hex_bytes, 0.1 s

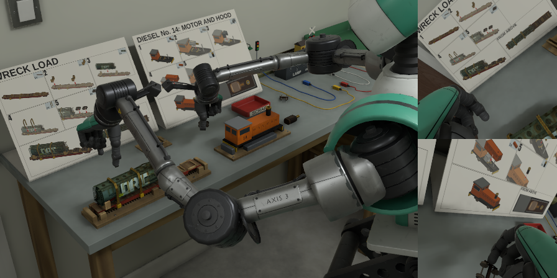R -33 734 1366, 1 100 1, 2 -1 100, 13, tips 17 26 107, 17 65 108, 6 44 67, -10 40 59, -21 39 54. L -247 631 1041, 0 100 -1, 64 -1 -76, 33, tips 15 -13 124, 15 -79 125, 6 -43 74, -10 -40 66, -22 -40 59. Base. Camera 786, -1 50 87, 100 2 0

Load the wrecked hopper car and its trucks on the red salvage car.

84071C7D4815817706FFF800800800800800800800800800800800800800800800800800800800800800A8D800800800800800800800800800800800800800800800800800800
